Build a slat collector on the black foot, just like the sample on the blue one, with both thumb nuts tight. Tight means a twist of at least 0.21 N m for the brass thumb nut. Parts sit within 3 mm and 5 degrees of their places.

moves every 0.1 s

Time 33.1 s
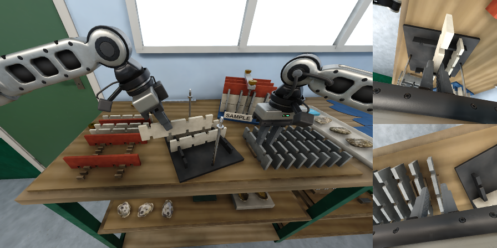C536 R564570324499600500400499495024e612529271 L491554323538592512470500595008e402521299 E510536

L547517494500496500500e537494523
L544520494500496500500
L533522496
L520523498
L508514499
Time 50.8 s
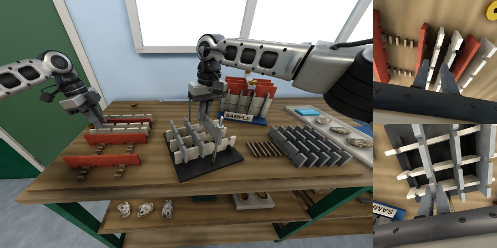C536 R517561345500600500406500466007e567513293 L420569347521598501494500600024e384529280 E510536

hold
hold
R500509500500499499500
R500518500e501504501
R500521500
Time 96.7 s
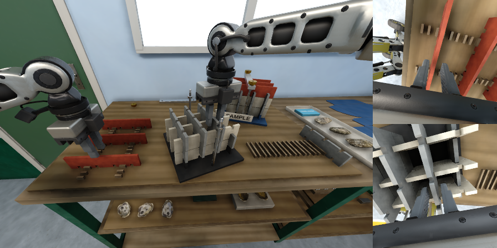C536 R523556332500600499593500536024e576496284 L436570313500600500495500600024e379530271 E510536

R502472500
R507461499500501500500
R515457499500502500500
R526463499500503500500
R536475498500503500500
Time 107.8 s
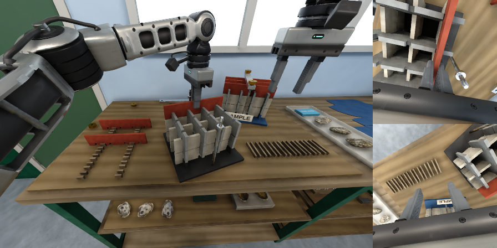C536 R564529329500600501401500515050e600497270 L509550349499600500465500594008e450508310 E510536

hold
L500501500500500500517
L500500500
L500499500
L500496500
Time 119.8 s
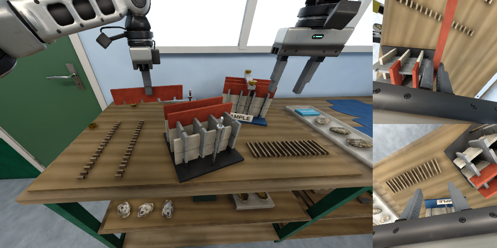C536 R564529329500600501401500515050e600497270 L473536346500600500478500597008e419502302 E510536

L546481479500495499500
L547485478500496500500e530485502
L547490476500496500500e531486501
L547496475500496500500e530490501
L547501475500495499500e530493501
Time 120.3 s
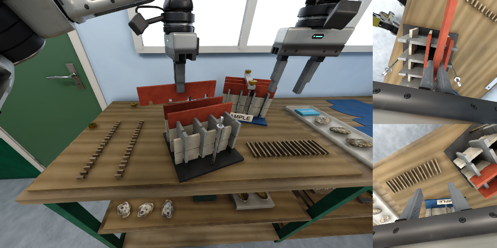C536 R564529329500600500401500515050e600497270 L499531334500600500469500595008e435495303 E510536

L546507475500496499500e530495501
L544513475500497500500e530498502
L536518479500498500500e525502503
L524522487e515506503
L511519494e506506503
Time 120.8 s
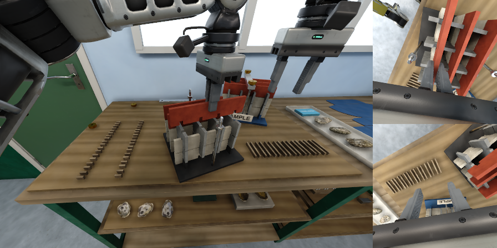C536 R564529329500600500401500515050e600497270 L518540323499600501465499594008e449495304 E510536

L504509498
hold
hold
hold
L500508500499500500500
L501517500
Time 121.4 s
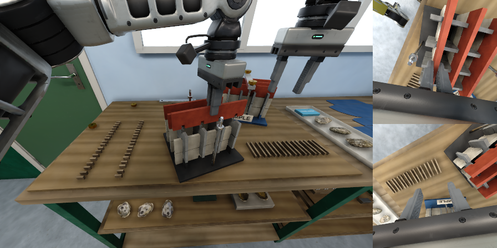C536 R564529329500600501401500515050e600497270 L518542323500600500465500594008e449497305 E510536

L501521500
L500519500500499500500
L500511500
L500504500
hold
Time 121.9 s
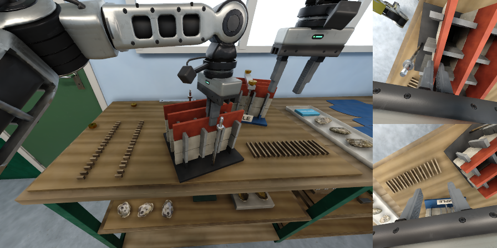C536 R564529329500600501401500515050e600497270 L518550323500600500465500594008e448500307 E510536

hold
L500500500500500500517
hold
L500498500
L500495500
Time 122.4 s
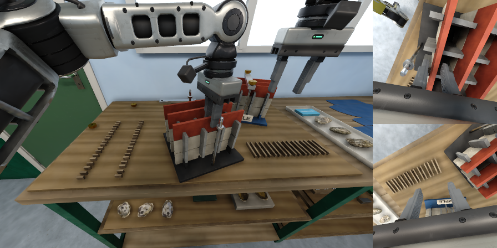C536 R564529329500600501401500515050e600497270 L518549323500600500465500593025e448500307 E510536

L500483500
L499471500500498500500e502486493
L495462502500487500500e501481489
L490459505500475500500e499480488
L482463509499469501500e494483489
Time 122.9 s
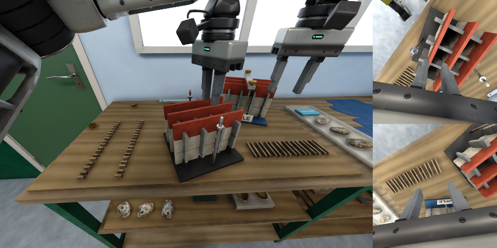C536 R564529329500600501401500515050e600497270 L515532325500600500443500582025e449493303 E510536

L474472513499467501500e489487492
L466487516497467503500e484494496
L462498517494468504500e483500499
L461505518492468504500
L462508517492467504500
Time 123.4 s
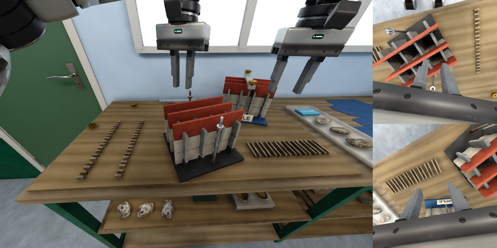C536 R564529329500600501401500515050e600497270 L496528333497599489406501533025e440490301 E510536

L462509517492467503500
L463509518491468502500
L464509519491468500500e481509502
L464510519492468499500e480509501
L465510519492468499500e479512500
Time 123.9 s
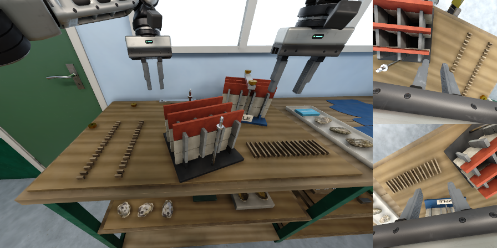C536 R564529329500600501401500515050e600497270 L476533343508596474404501472025e429496302 E510536

L466511519492467498500e480512501
L467512520493467496500e479512501
L467512521493468495500e480513499
L468512523494468494500
L468513524495468494500
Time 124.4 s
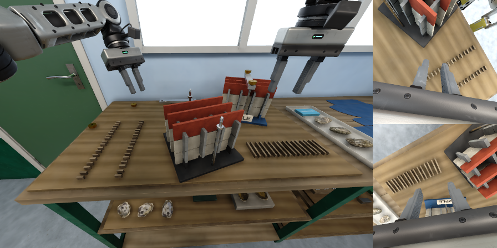C536 R564529329500600501401500515050e600497270 L458539355534590473438500421025e419503302 E510536

L468513524496467494500
L469514525496467493500
L470514526497468492500
L470515527499468492500
L469516528500467492500
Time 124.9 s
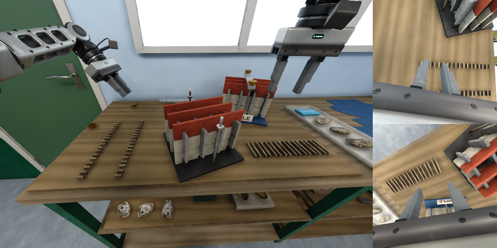C536 R564529329500600501401500515050e600497270 L441547369557582497496500400025e407512300 E510536

L469517529501467492500
L470518530502468492500
L470519530503468492500
L470519530504467492500
L470520531505467493500
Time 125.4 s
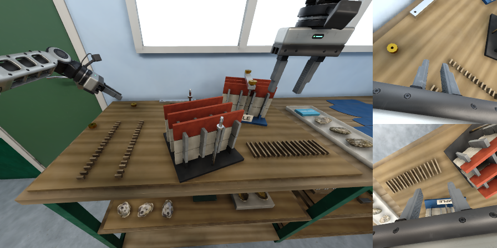C536 R564529329500600501401500515050e600497270 L424557385558572537555499416025e396520293 E510536

L469520531506467494500
L468521531506467494500e489508489
L468521530507468495500e494504494
L469520529508469496500
L472517525507472498500
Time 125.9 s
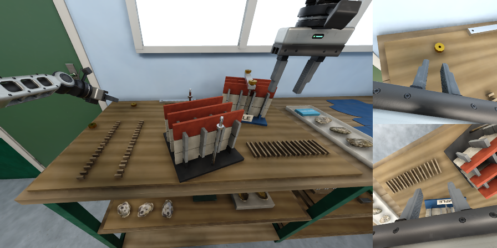C536 R564529329500600501401500515050e600497270 L407568401531561573592499462025e392524290 E510536

L478513518505478499500
L489506510504488499500
L497502504
L500501501500500501500
hold
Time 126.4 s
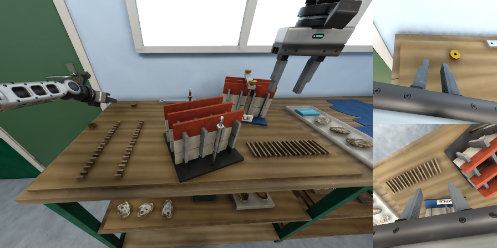C536 R564529329500600501401500515050e600497270 L402571405520557579597500476025e393524291 E510536

B500500499
B500500492
B500500479
R501500500 L502500500 B500500463
B500500450
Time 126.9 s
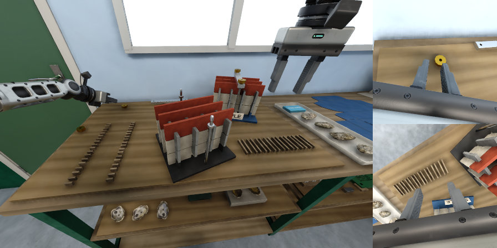C536 R564529329500600501401500515050e599497272 L403571405520558579597500476025e391524289 E510536

R502500499 L502500501 B500500439
B500500432
B500500429
B500500430
B500500434
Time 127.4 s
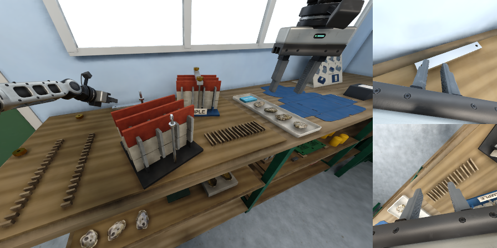C536 R565529328500600501401500515050e599497273 L403571405520558579597500476025e391524288 E510536

B500500441
B500500451
R499500500 B500500464
L499500499 B500500479
L498500499
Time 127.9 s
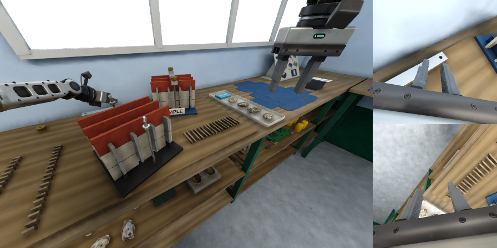C536 R564529328500600501401500515050e600497270 L403571405519558579597500476025e393524291 E510536

R498500501 L497500499
hold
hold
R501500500
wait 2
L500500500500500500540
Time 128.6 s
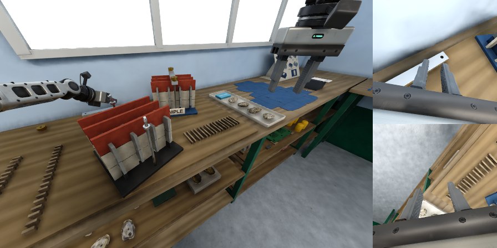C536 R564529329500600501401500515050e600497270 L402571405519558579597500476025e393524291 E510536

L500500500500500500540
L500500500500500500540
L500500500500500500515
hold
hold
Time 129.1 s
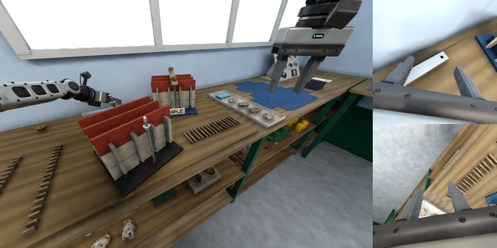C536 R564529329500600501401500515050e600497270 L402571405519558579597500476080e393524291 E510536

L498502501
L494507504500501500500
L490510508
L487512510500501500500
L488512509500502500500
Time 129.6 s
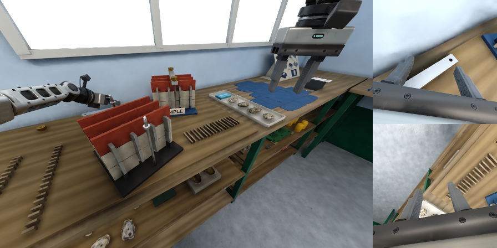C536 R564529329500600501401500515050e600497270 L398575408521558579597500475080e395529294 E510536

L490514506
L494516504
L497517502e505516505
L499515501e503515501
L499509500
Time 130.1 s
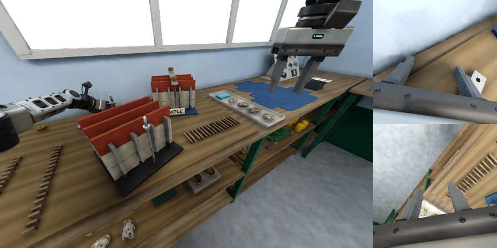C536 R564529329500600501401500515050e600497270 L395583410522558579596500474080e399538297 E510536

hold
hold
hold
L500486498498500501466
L500472496494501502500
L501468492492502502500
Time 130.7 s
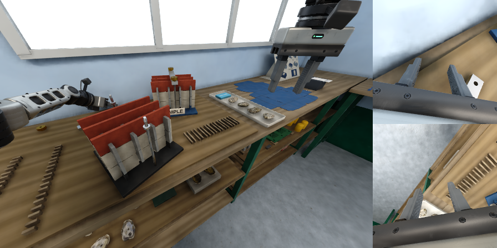C536 R564529329500600501401500515050e600497270 L395578409521561576596500473046e399534297 E510536

L504472489490504503500
L506477486490509503500
L510481484491513503500
L511488481492514503500
L512493479492514504500
